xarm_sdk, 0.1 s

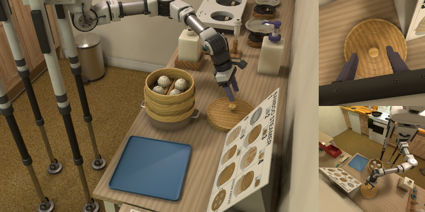R 843 -289 125, 37 -17 -91, -42 -91 0, 60. Base. Camera 537 -1369 972, 0 77 -64, 100 -3 -3
arm.set_servo_cartesian([843.2, -288.7, 125.2, -179.9, -23.8, -25.0])
arm.set_gripper_position(461)
base.move(0.0, 0.0, 0.0)

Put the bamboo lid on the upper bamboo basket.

arm.set_servo_cartesian([845.3, -289.4, 115.2, -180.0, -24.1, -25.2])
base.move(-0.1, -0.1, 0.0)
